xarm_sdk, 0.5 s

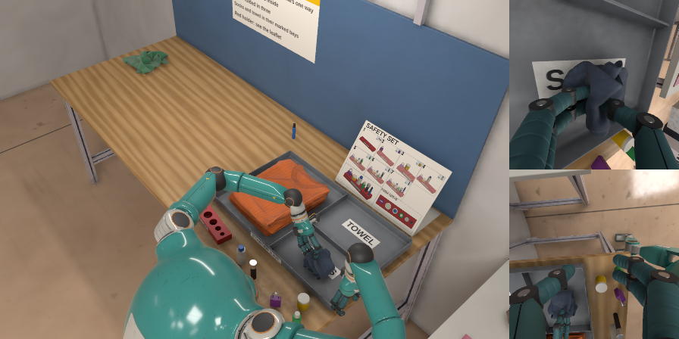R 361 -262 209, -1 1 -100, -100 1 1, 50, tips 0 -34 146, 12 33 147, -12 32 147. L 501 17 47, -1 -56 -83, 0 -83 56, 8, tips 0 13 144, 12 -12 145, -12 -12 145. Base. Camera -343 -714 1488, 45 58 -68, 78 -62 -1
right.set_servo_cartesian([361.1, -261.7, 208.9, 179.5, 0.8, -90.8])
right.set_gripper_position(334)
right.move_thumb(0.0, -34.2, 145.8)
right.move_index(11.5, 32.7, 146.8)
right.move_middle(-11.5, 32.3, 146.9)
left.set_servo_cartesian([500.9, 17.5, 47.1, 145.6, 0.1, -0.3])
left.set_gripper_position(51)
left.move_thumb(0.0, 12.8, 143.5)
left.move_index(11.5, -11.6, 145.1)
left.move_middle(-11.5, -12.1, 144.9)
base.move(0.0, 0.0, 0.0)

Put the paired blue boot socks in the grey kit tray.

right.set_servo_cartesian([361.2, -261.8, 208.8, 179.5, 0.7, -90.8])
right.set_gripper_position(338)
right.move_thumb(0.0, -34.5, 145.8)
right.move_index(11.5, 32.5, 146.8)
right.move_middle(-11.5, 32.6, 146.9)
left.set_servo_cartesian([500.8, 21.1, 46.3, 145.6, 0.1, -0.4])
left.set_gripper_position(148)
left.move_thumb(0.0, 22.4, 144.9)
left.move_index(11.5, -21.0, 146.3)
left.move_middle(-11.5, -21.3, 146.4)
base.move(0.0, 0.1, 0.0)
